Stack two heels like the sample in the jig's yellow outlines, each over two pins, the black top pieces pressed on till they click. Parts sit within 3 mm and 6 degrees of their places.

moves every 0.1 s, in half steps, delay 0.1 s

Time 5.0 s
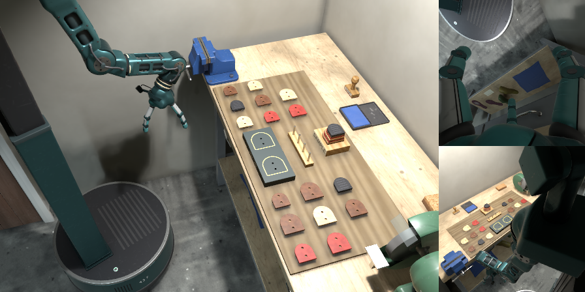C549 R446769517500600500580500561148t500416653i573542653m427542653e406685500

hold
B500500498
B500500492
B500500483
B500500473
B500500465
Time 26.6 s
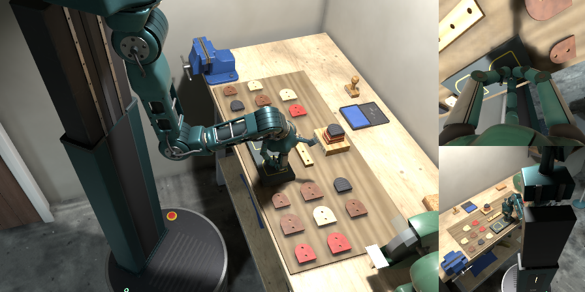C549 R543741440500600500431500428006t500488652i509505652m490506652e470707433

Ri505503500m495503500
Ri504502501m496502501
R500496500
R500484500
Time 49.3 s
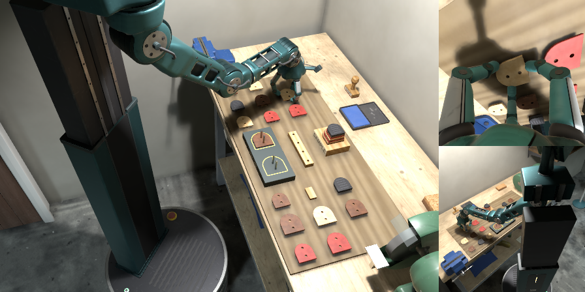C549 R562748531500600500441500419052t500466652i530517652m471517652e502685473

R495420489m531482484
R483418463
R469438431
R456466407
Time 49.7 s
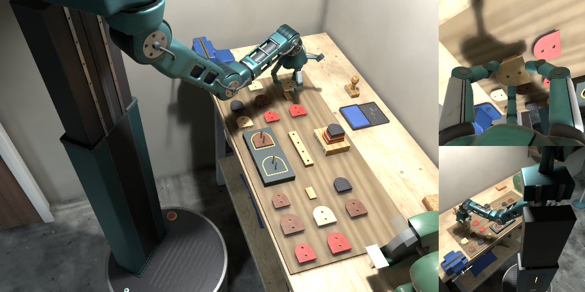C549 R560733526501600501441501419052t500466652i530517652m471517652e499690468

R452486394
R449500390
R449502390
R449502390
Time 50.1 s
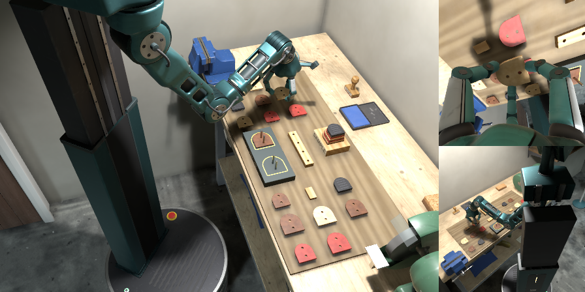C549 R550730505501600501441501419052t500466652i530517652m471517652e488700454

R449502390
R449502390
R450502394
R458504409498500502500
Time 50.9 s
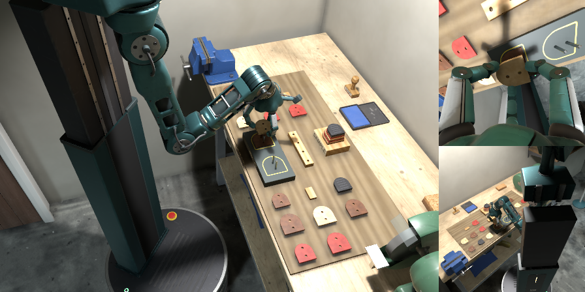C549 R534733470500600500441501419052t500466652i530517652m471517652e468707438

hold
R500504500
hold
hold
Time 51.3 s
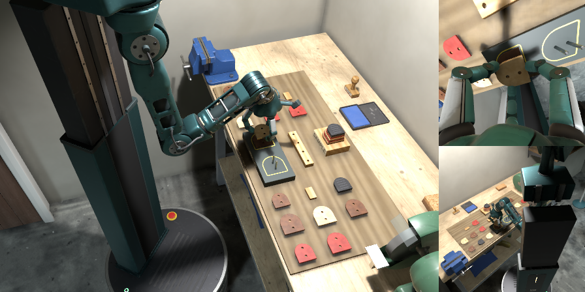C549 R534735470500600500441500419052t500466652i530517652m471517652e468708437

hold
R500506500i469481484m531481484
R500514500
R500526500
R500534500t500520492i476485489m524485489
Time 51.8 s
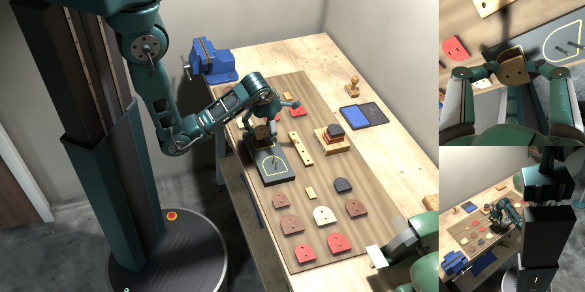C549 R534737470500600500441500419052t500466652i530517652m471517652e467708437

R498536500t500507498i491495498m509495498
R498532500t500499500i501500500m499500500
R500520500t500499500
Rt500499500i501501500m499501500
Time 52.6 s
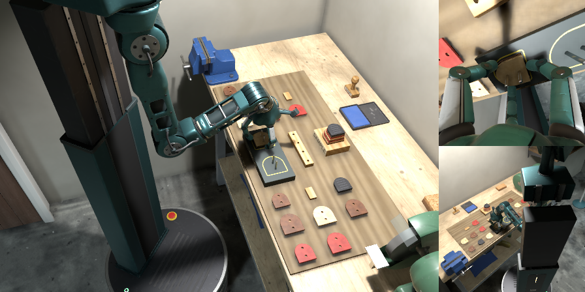C549 R534744470500600500441500419061t500461652i534520652m467519652e464708436

R500488500i501500500
R500472502t500499500m499501500
R503446505
R512428512
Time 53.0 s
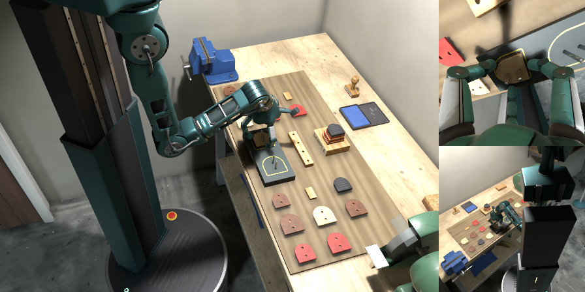C549 R534740470500600500441500419064t500459652i535520652m465520652e466708437

R535442539500504500500
R557470567500506500500
R573492585500508502500
R576498589500508500500
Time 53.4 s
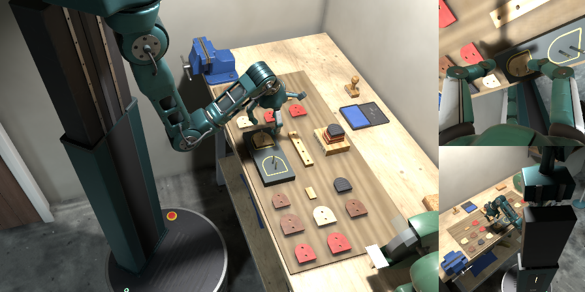C549 R542730479500600500439500421065t500459652i535520652m465520652e480705444

R576500589500510500500
R575502587500510498500
R573504585502510498500
R570512580502510498500
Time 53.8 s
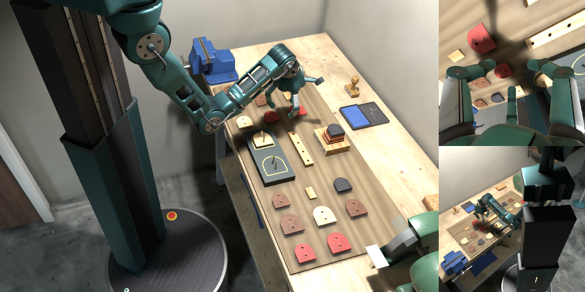C549 R559731499499600499433499426065t500459652i535520652m465520652e495697456

R556532564
R538552544
R517554521
R507540505
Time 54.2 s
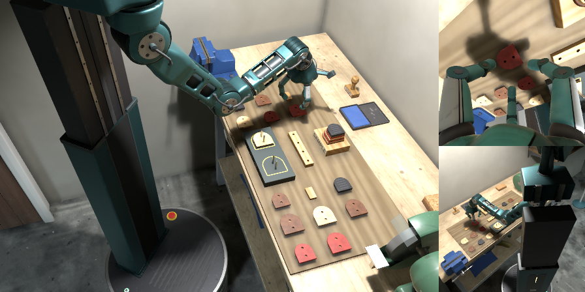C549 R568738509499600499431499428065t500459652i535520652m465520652e501691462

R500524498
hold
R500504498
hold
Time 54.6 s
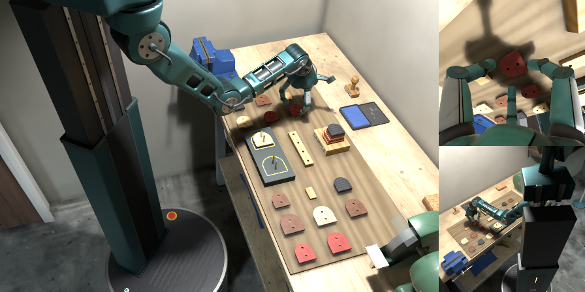C549 R568742509500600500431500428065t500459652i535520652m465520652e501692461

hold
hold
R500512500
R500526500t500502500i498499500m502499500
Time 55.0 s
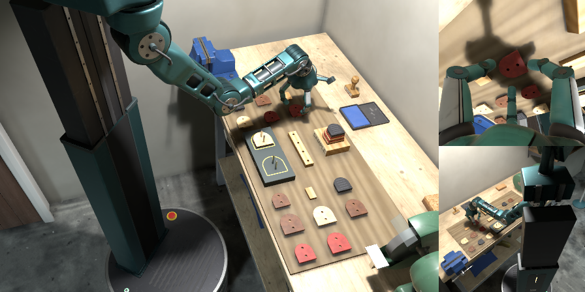C549 R568743509500600500431500428065t500459652i535520652m465520652e500692461

R500536500t500504500i496498500m504498500
R500534500
R500520500t500504500i496498500m504498500
Rt500504500i496498500m504498500
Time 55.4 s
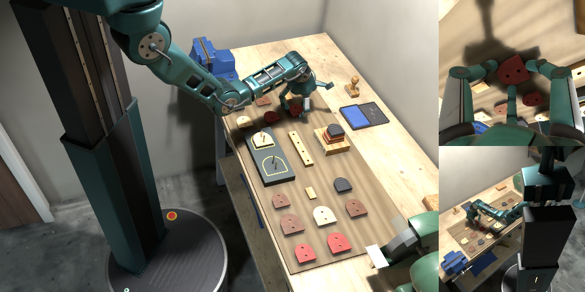C549 R568749509500600500431500428056t500463652i531518652m468518652e500692461

R500500500t500504500i496498500m504498500
Ri495497499m505497499
Rt500514496i482490493m518489493
R500498500t500524491i471483485m530483485
R500486500t500527488i468482482m532481482
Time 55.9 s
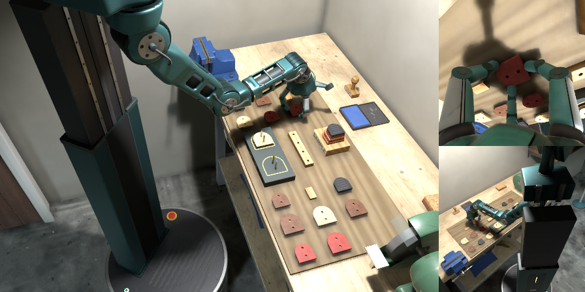C549 R568749509500600500431500428051t500465652i529517652m471517652e500692461

R500470500i469482484
R498444498t500526489i470483484
R493424491
R476422470
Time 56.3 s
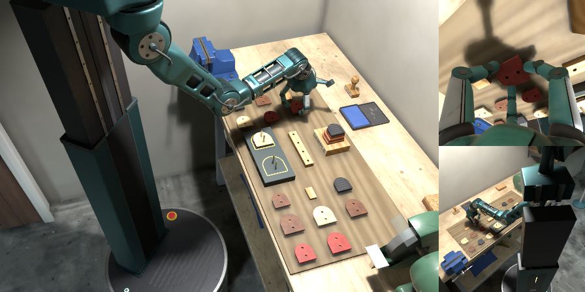C549 R568741509500600500431500428050t500466652i528516651m471517652e500692461

R455436447
R436462426
R427486415
R424500409498502502500
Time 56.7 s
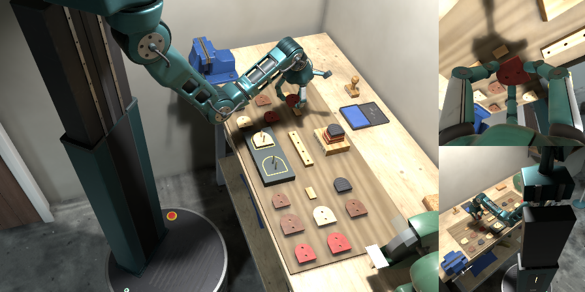C549 R558730498501600501431501428050t500466652i528516651m471517652e491699453

R424502411
R424502411
R425504415
R438506427
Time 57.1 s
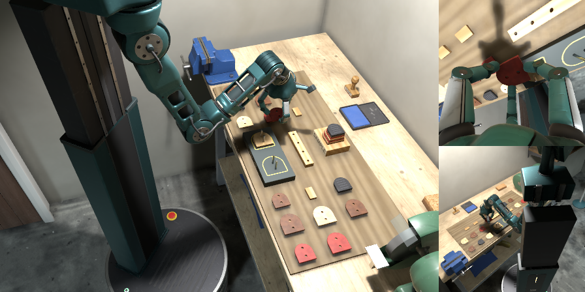C549 R543730480501600500430501428050t500466652i528516651m471517652e476706442

R451510443
R470520466
R486526484
R497522495
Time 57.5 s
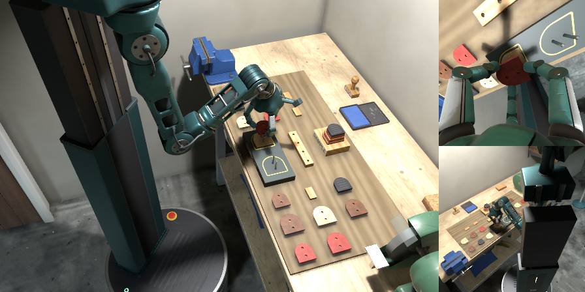C549 R534733470500600500430500428050t500466652i528516651m471517652e467708438

hold
R500504500
hold
hold
hold
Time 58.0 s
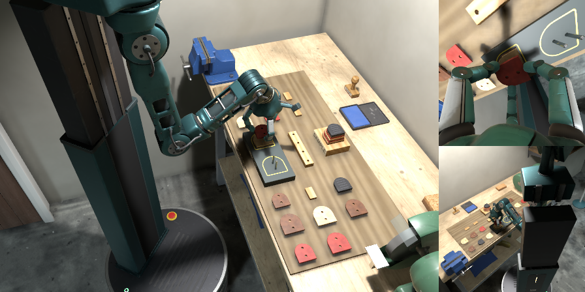C549 R534735469500600500430500428050t500466652i528516651m471517652e467708437

R500500500500498500500
R500502500500496500500
R500508500500496500500i470483485m532480482
R500514500i470483485m532480482
R500522498i470483485m532480482
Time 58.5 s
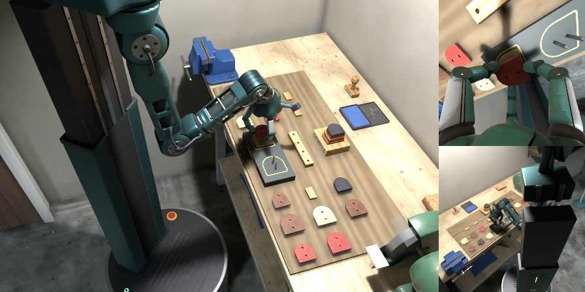C549 R534736470500600500432500427050t500466652i528516651m471517652e466708437

R500526498t500520493i477487490m525484488
R500528500t500507498i492495497m509494497
R500524500t500499500i501500500m499500500
R498516500t500499500
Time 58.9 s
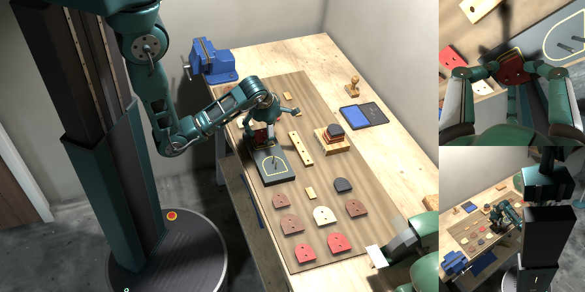C549 R534741469500600500432500427051t500465652i529517652m470517652e464708436

Rt500499500i501501500m499501500
Rt500498500i501501500m499501500
Rt500497500i503501500m497502500
hold
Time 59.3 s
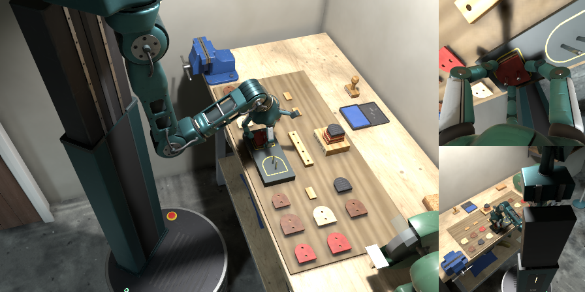C549 R534742469500600500432500427056t500463652i531518652m468518652e463708436

Ri503502500
R500498500t500499500
R500488500
R502474502t500499500
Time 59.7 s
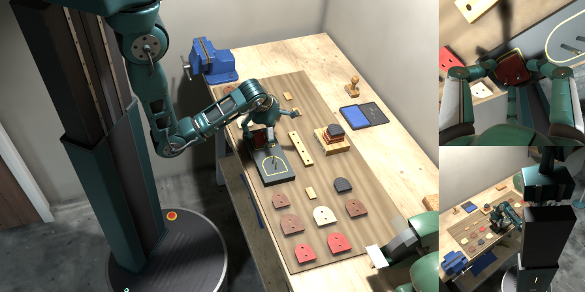C549 R534742469500600500432500427062t500460652i534520652m466520652e464708436

R503450510i501501500m499500500
R503434523500498500500
R504448555500492500500
R507476592500488500500
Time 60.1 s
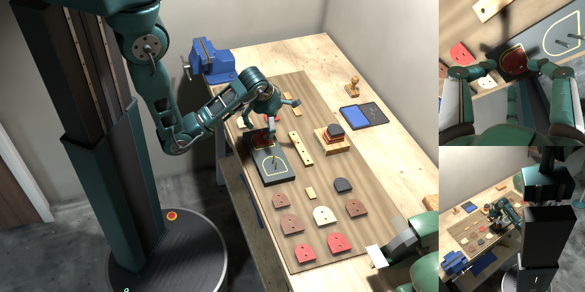C549 R534731474501600500433500425064t500460652i535520652m465520652e470707439

R508496614500486502500
R510500618500486502500
R508502616502486500500
R508502614502486498500
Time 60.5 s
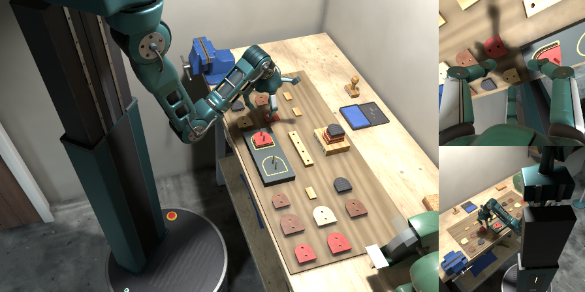C549 R536731498500600499441499419064t500460652i535520652m465520652e479704450

R509504612502484498500
R509508608502484500500
R506530586502488500500
R504550559
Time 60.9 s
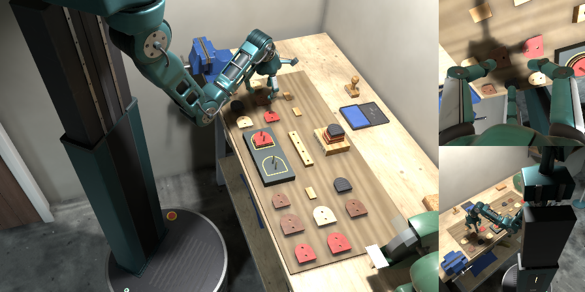C549 R538733519500600499450499414064t500460652i535520652m465520652e485699461

R502554529
R503540508
R500524498
R500512498
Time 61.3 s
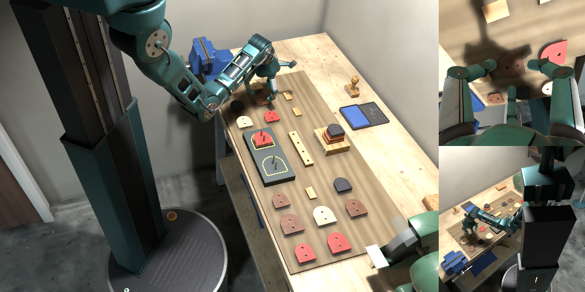C549 R538742523500600500450499413064t500460652i535520652m465520652e485699462

hold
hold
hold
R500512500
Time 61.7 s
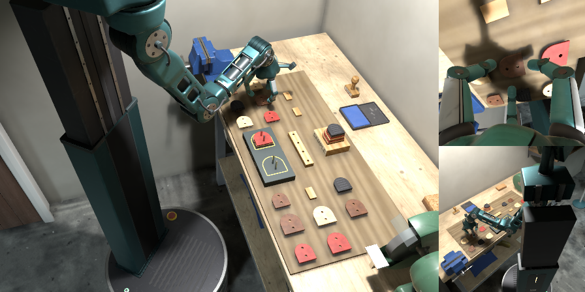C549 R538742523500600500450500413064t500460652i535520652m465520652e484699462

R500526500t500502500i499499500m502499500
R500536500t500504500i497498500m504498500
R500532500t500504500
R500520500t500504500i497498500m504498500
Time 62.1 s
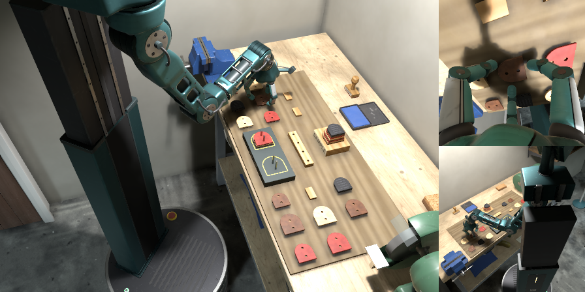C549 R538748523500600500450500413058t500463652i533519652m468518652e484700461

R500508500t500504500i497498500m504498500
Rt500504500m504498500
Rt500499500i500500501m499500500
Rt500509497i489493497m512493496
R500498500t500520493i476486490m524486489
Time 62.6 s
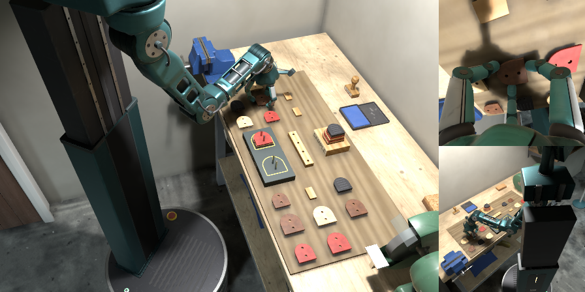C549 R538749523500600500450500413053t500465652i531518652m470517652e484700461

R500486500t500527488i468481482m533481482
R500470500t500526489i469482483
R501442496m531482483
R500422488
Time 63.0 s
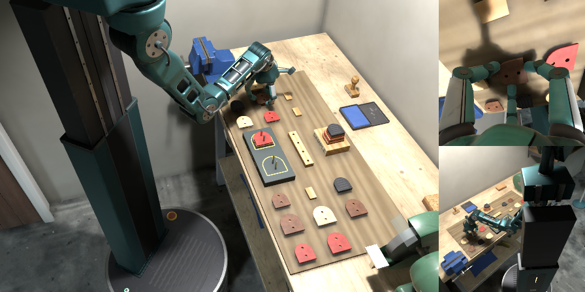C549 R538745523500600500450500413048t500467652i529516651m473516651e484699461

R498420459
R494438426
R492466398498502502500
R492488384498504502500
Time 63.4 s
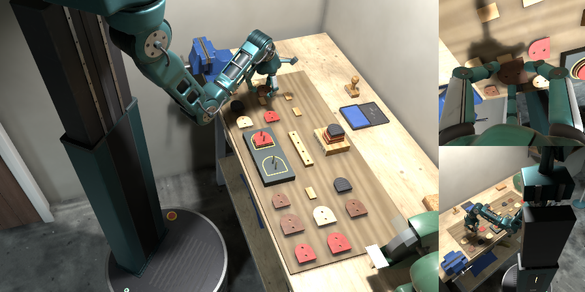C549 R537731513501600501450501413048t500467652i529516651m473516651e483701456

R491500378
R491502380500502500500
R490502382500502500500
R492502386498502502500
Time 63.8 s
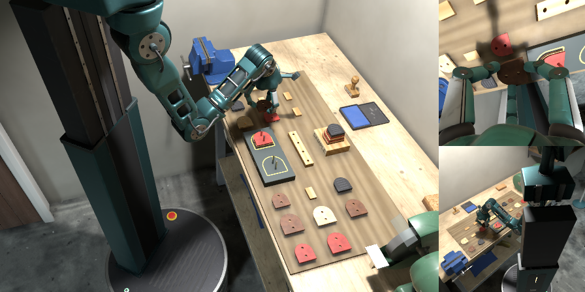C549 R536730489501600501448501414048t500467652i528516651m473516651e475706444

R493504402498502502500
R494510425
R496520455
R499526478
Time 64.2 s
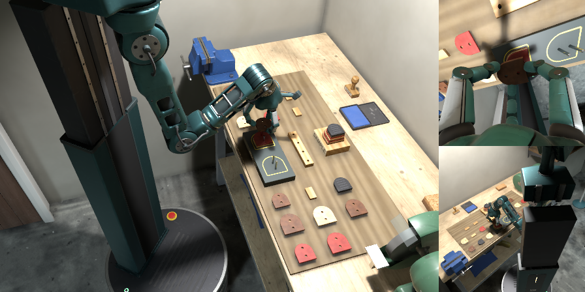C549 R534731471500600501447501415048t500467652i528516651m473516651e470707438

R501520494
R500510500
hold
hold
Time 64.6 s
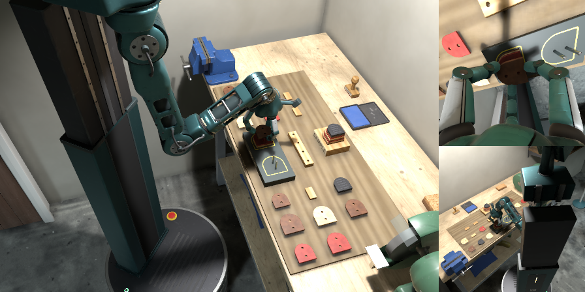C549 R534735469500600500447500415048t500467652i528516651m473516651e469707437

hold
R498502500
R498506500500498500500
R498516500i470481484m530481483
R500522500500498500500t500520492i477485489m523485489
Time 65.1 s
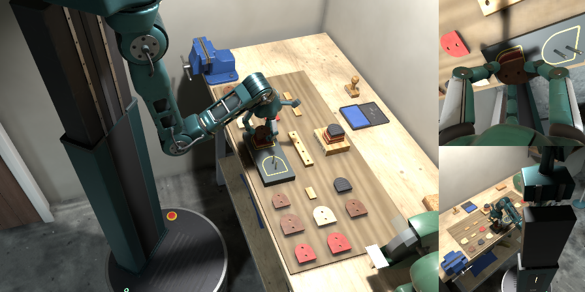C549 R534736469500600500448500415048t500467652i528516651m473516651e468708437

R500526500t500507498i492495497m508495497
R500526500t500499500i501500500m499500500
R500518498t500499500
Rt500499500i501501500m499501500
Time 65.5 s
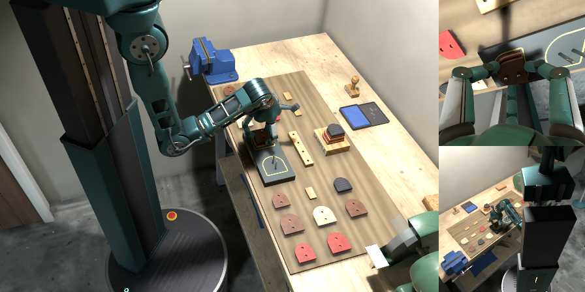C549 R534741469500600500448500414052t500466652i530517652m471517652e466708437

R500500500t500498500i501501500m499501500
Rt500497500i503501500m497501500
Rt500497500
Rm497502500
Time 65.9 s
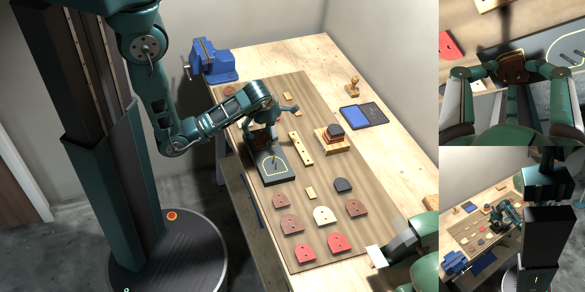C549 R534741469500600500448500414057t500463652i532519652m469518652e466708437

Rt500499500
Rt500498500i502501500m498501500
R500490500
R500476500i501501501
R501454510m499501501
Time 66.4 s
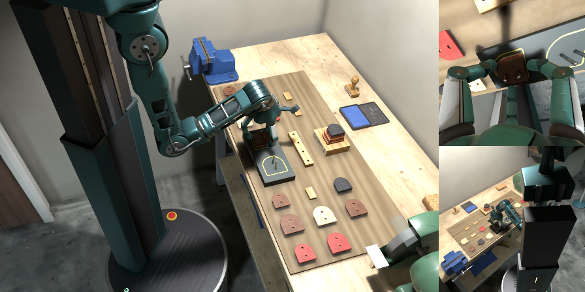C549 R534740469500600500448500414063t500460652i534520652m466520652e467708437

R501440524
R500452557500496500500
R498478589500494500500
R497498611500492500500
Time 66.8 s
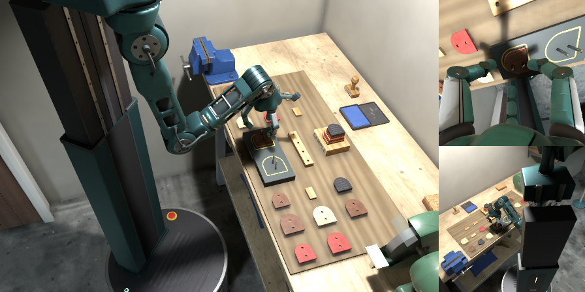C549 R534730477500600500450500414064t500460652i535520653m465520653e473707441

R496502615500492500500
R496500613500494500500
R497500611502494500500
R498500613502494500500
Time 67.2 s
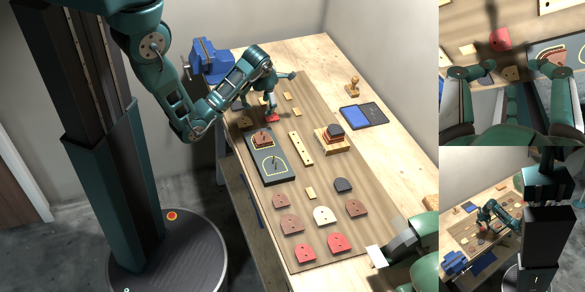C549 R533731503500600499455499411064t500460652i535520653m465520653e479704451

R498502613502492500500
R496500613502492500500
R497502611502492500500
R497504609502492498500
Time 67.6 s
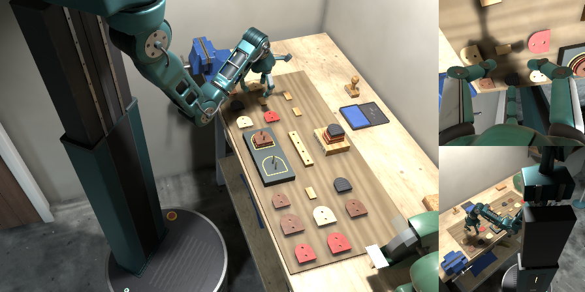C549 R532731526499600499459499409064t500460652i535520653m465520653e485698465

R498512601502492498500
R499530579
R501550553
R501552524
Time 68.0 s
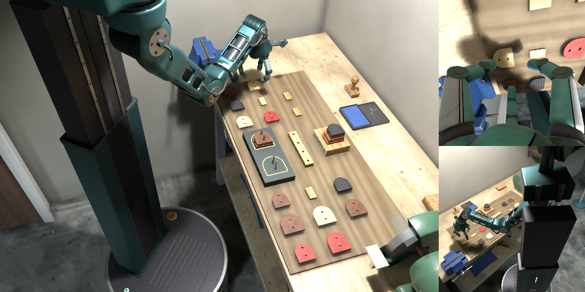C549 R532735542500600499463499407064t500460652i535520653m465520653e487692475

R501538506
R502522498
R500510498
R500504500500500500500
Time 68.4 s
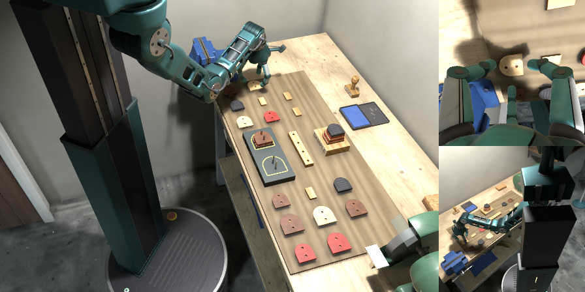C549 R532742544500600500463500407064t500460652i535520653m465520653e487692474

hold
hold
hold
R500512498
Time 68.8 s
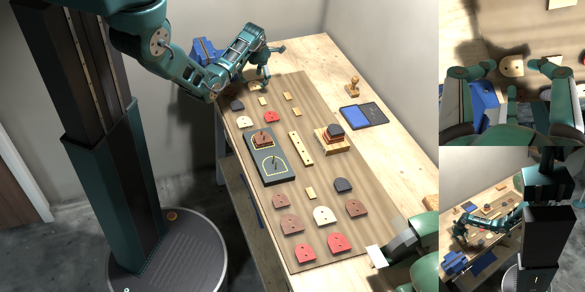C549 R532742544500600500463500407064t500460652i535520653m465520653e487692475

R500526498t500502501i497498500m503498500
R502534498t500504501i495497500m505497500
R502532500t500505500
R500520500t500506500i495497500m505497500
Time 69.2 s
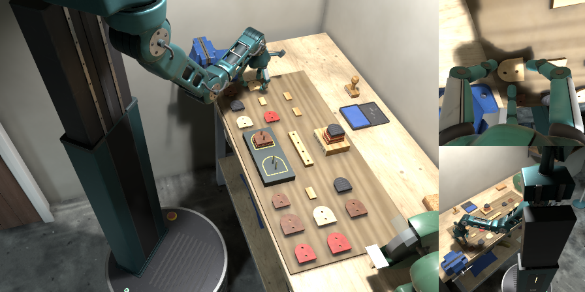C549 R532748544500600500463500407055t500463653i531518653m469518653e487692474

Rt500506500i495497500m505497500
Rt500502500i495497500m505497500
Rt500510496i488493495m513493495
R500502500t500520492i476486488m525486488
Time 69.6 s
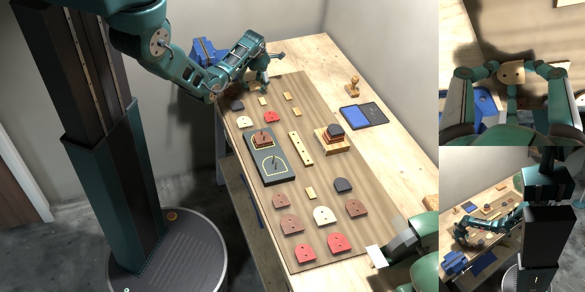C549 R532749544500600500463500407049t500466653i528516653m472516653e487693474

R500500500t500529487i467481480m534481480
R500488500t500528488i469482482
R500472500m532481481
R500444498
